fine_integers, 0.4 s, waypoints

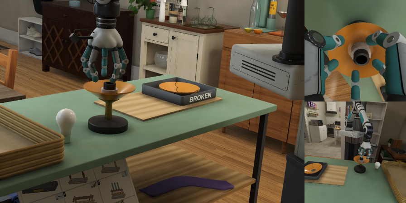R 478 467 180, 0 0 -100, 60 -80 0, 72, tips 0 -43 146, 42 -13 147, 26 36 147, -26 36 146, -41 -14 146. Camera -991 922 554, 88 -37 -28, -37 -93 7
47800,46721,18004,29762,10019,-9,7157,0,-4332,14620,4162,-1342,14668,2578,3554,14692,-2559,3596,14647,-4144,-1351,14632

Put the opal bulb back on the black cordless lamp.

44251,52337,18423,23351,21049,-15,7178,0,-4390,14617,4181,-1338,14662,2649,3546,14685,-2557,3575,14643,-4170,-1380,14626
